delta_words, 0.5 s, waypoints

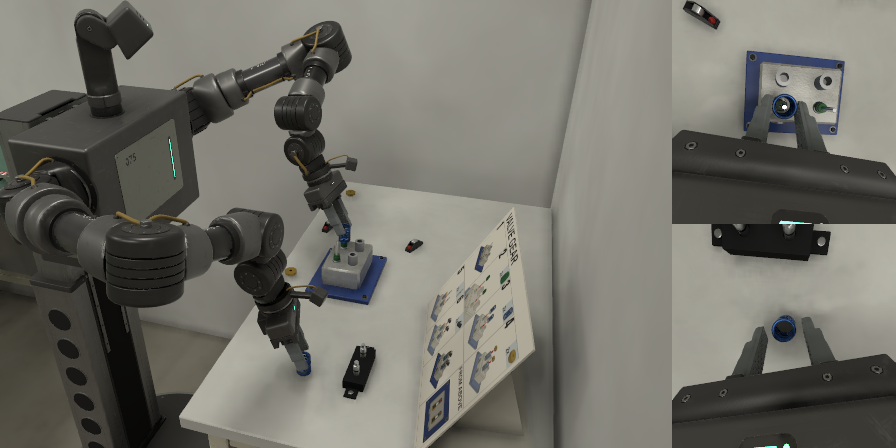R -67 786 865, 31 95 1, 2 0 -100, 43. L 14 711 1219, 41 89 -19, -42 0 -91, 28. Base. Camera 830, 0 50 87, 100 0 0

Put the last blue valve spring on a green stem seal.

R down 5 tipaway 0 L down 18 tipaway 0 close 28 B500500500
